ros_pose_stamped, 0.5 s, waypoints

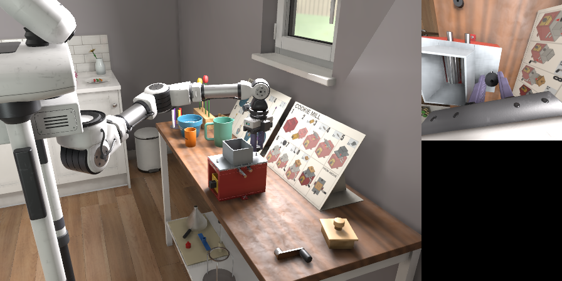R 848 104 164, -1 -1 -100, 94 33 -1, 26. Base. Camera 221 -988 716, 34 86 -39, 93 -38 -1
pose: {position: {x: 0.8482, y: 0.1042, z: 0.1644}, orientation: {x: -0.580, y: -0.815, z: 0.006, w: 0.003}}
gripper: {position: 0.0260}
base: {forward: 0.0000, left: 0.0000, turn_left: 0.000}

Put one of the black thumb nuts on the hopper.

pose: {position: {x: 0.8492, y: 0.1034, z: 0.1540}, orientation: {x: -0.580, y: -0.815, z: 0.005, w: 0.003}}
gripper: {position: 0.0000}
base: {forward: 0.0000, left: 0.0006, turn_left: 0.000}
